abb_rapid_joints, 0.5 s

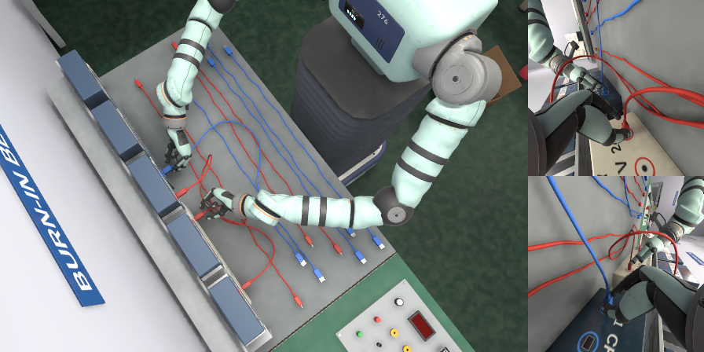R joints 48 31 -45 71 82 -38 -78, 628 -83 51, 73 5 -68, -10 99 -3, 10, tips 15 24 103, 13 56 105, 5 38 53. L joints 46 33 -48 76 71 -29 -72, 620 84 52, 79 -4 -61, 5 100 1, 11, tips 13 -24 105, 13 -57 106, 5 -37 55. Torso joints 279. Base. Camera 607 311 1094, -16 -20 -97, -81 58 1
T_ROB_R: MoveAbsJ [48.3,30.7,-44.8,71.0,81.8,-38.2,-78.3], vmax, fine, tool0;
T_ROB_R: g_MoveTo 9.9;
T_ROB_R: Set_thumb [15.2,24.5,103.5];
T_ROB_R: Set_index [13.1,55.8,104.8];
T_ROB_R: Set_middle [5.5,38.1,52.8];
T_ROB_L: MoveAbsJ [45.8,33.1,-47.9,76.4,70.6,-28.7,-71.7], vmax, fine, tool0;
T_ROB_L: g_MoveTo 11.0;
T_ROB_L: Set_thumb [12.7,-23.6,104.8];
T_ROB_L: Set_index [12.9,-56.9,105.7];
T_ROB_L: Set_middle [5.5,-37.5,54.6];
Set_torso [279.0];
Set_base [0.0,0.0,0.0];

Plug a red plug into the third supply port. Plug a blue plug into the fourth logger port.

T_ROB_R: MoveAbsJ [36.7,41.5,-39.6,99.6,54.3,-55.6,-32.4], vmax, fine, tool0;
T_ROB_R: g_MoveTo 13.4;
T_ROB_R: Set_thumb [13.7,21.5,104.4];
T_ROB_R: Set_index [13.1,57.0,104.9];
T_ROB_R: Set_middle [5.5,37.1,58.8];
T_ROB_L: MoveAbsJ [31.7,40.7,-35.3,102.4,47.1,-56.2,-29.2], vmax, fine, tool0;
T_ROB_L: g_MoveTo 11.4;
T_ROB_L: Set_thumb [12.7,-22.0,104.2];
T_ROB_L: Set_index [12.9,-57.2,105.7];
T_ROB_L: Set_middle [5.5,-36.8,60.9];
Set_base [-0.3,0.0,0.0];
